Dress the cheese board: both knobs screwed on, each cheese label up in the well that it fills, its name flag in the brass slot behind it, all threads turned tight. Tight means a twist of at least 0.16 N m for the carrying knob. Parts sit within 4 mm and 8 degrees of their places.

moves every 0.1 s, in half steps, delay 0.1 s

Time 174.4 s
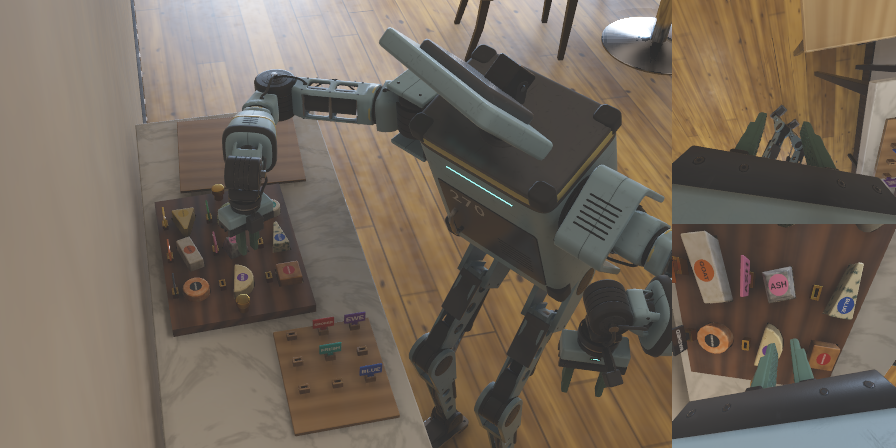C543 R458840592499600500576501566019e468789668 L613819484500600500401500515048e688780492

R612500428500440500500e490502417
R612500428500438500500
R612500428501438498500
R610500427501440498500
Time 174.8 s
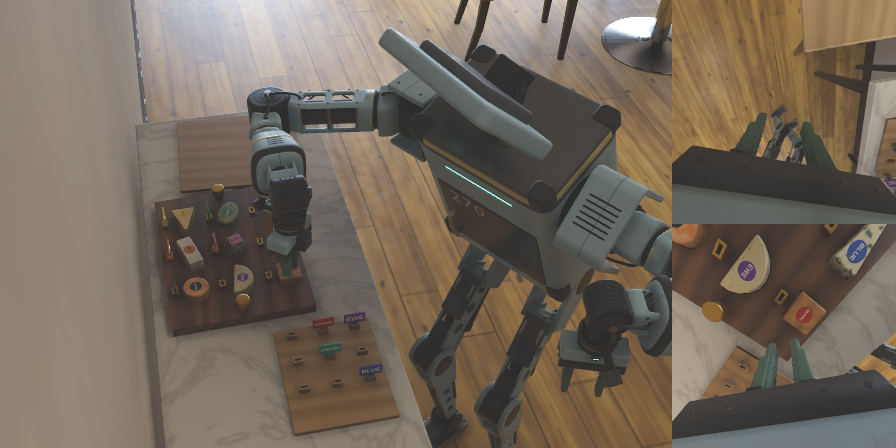C543 R482840576499600500539500592019e465791651 L612819484500600500401500515048e688780492

R609502429500440500500
R606504432500442500500
R589512442500452500500e524504411
R564518458498464499500e523504436
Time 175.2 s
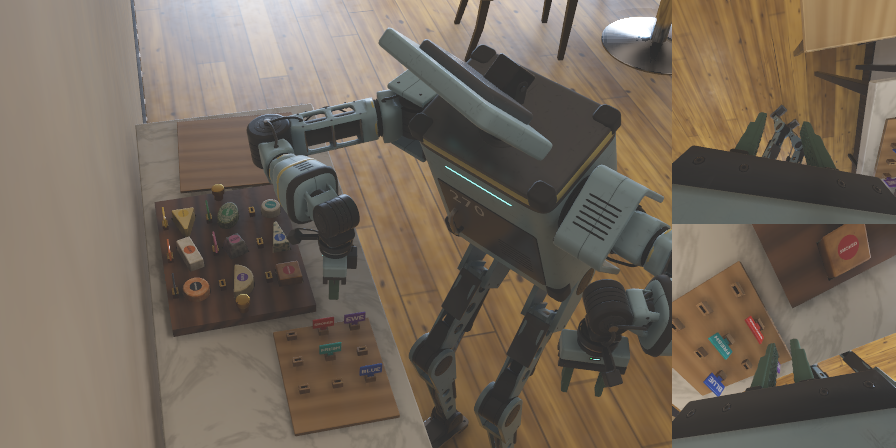C543 R508841559500600501490499600019e469793622 L612819484500600500401500515048e688780492

R534514479498480499500
R511506494
hold
hold
